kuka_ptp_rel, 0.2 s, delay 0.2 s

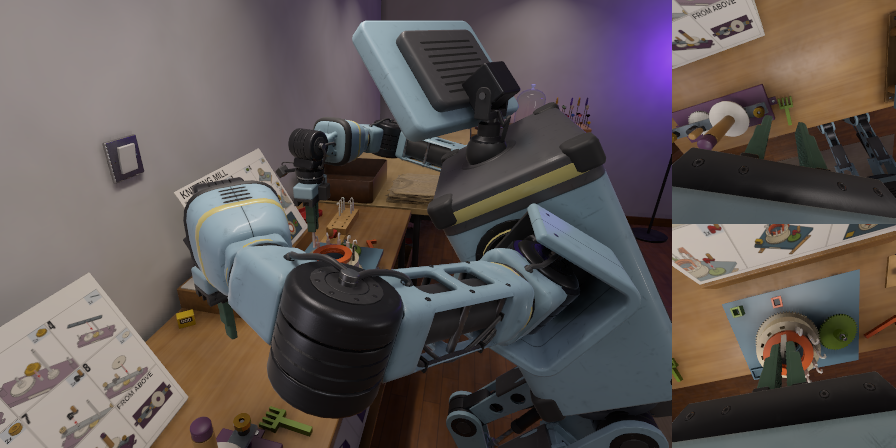R joints 130 26 -86 95 -82 97 69, 516 -96 201, 1 0 -100, 1 -100 0, 8. L joints 150 57 -110 107 -73 91 17, 484 310 210, -1 -1 -100, -49 -87 1, 34. Torso joints 362. Base. Camera 168 761 620, 29 -86 -41, -95 -30 -4

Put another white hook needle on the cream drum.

R: PTP_REL {A1 -0.01, A2 -0.02, A3 -0.01, A4 -0.11, A5 -0.02, A6 0.00, A7 -0.09}
R: GRIP(5.2)
